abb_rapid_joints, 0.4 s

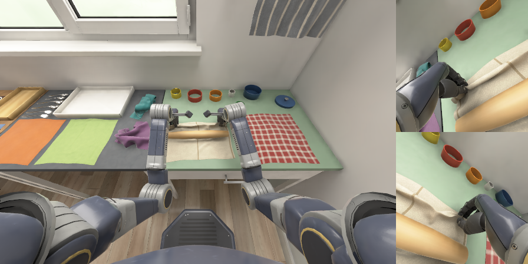R joints -2 31 -12 86 -2 -79 14, 588 -121 823, 3 1 -100, 100 0 3, 0, tips 16 44 121, 21 57 125, 4 57 124, -13 53 122, -28 55 110. L joints -26 31 21 87 -13 -77 2, 584 124 823, 2 0 -100, -100 0 -2, 0, tips 15 -41 126, 22 -53 127, 3 -49 126, -13 -47 122, -27 -49 109. Torso joints 526. Base. Head 0 53. Camera 108 0 1379, 60 0 -80, 0 -100 0
T_ROB_R: MoveAbsJ [-2.0,30.6,-12.1,86.4,-2.5,-78.7,14.0], vmax, fine, tool0;
T_ROB_R: g_MoveTo 0.0;
T_ROB_R: Set_thumb [16.1,43.9,121.5];
T_ROB_R: Set_index [20.8,57.5,124.7];
T_ROB_R: Set_middle [4.3,56.5,124.4];
T_ROB_R: Set_ring [-12.7,52.9,121.8];
T_ROB_R: Set_little [-27.8,55.0,109.6];
T_ROB_L: MoveAbsJ [-25.8,31.0,21.4,87.3,-13.3,-77.5,2.0], vmax, fine, tool0;
T_ROB_L: g_MoveTo 0.0;
T_ROB_L: Set_thumb [14.5,-40.8,125.9];
T_ROB_L: Set_index [22.1,-53.5,126.6];
T_ROB_L: Set_middle [2.6,-48.7,126.3];
T_ROB_L: Set_ring [-12.5,-46.8,121.9];
T_ROB_L: Set_little [-27.2,-48.8,108.7];
Set_torso [525.8];
Set_base [0.0,0.0,0.0];
Set_head [0.1,52.6];

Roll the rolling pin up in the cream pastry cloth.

T_ROB_R: MoveAbsJ [-2.1,29.5,-12.4,90.0,-3.6,-79.5,14.2], vmax, fine, tool0;
T_ROB_R: Set_thumb [16.9,52.8,118.3];
T_ROB_R: Set_index [20.3,48.7,121.6];
T_ROB_R: Set_middle [4.5,53.5,123.2];
T_ROB_R: Set_ring [-12.7,53.7,121.8];
T_ROB_R: Set_little [-27.6,55.8,109.6];
T_ROB_L: MoveAbsJ [-26.4,29.8,21.1,90.8,-13.4,-77.9,2.4], vmax, fine, tool0;
T_ROB_L: g_MoveTo 0.5;
T_ROB_L: Set_thumb [17.5,-66.3,116.3];
T_ROB_L: Set_index [19.9,-38.4,120.3];
T_ROB_L: Set_middle [4.5,-41.5,122.7];
T_ROB_L: Set_ring [-12.5,-46.7,121.9];
T_ROB_L: Set_little [-27.3,-48.8,108.7];
Set_base [-0.1,-0.2,0.0];
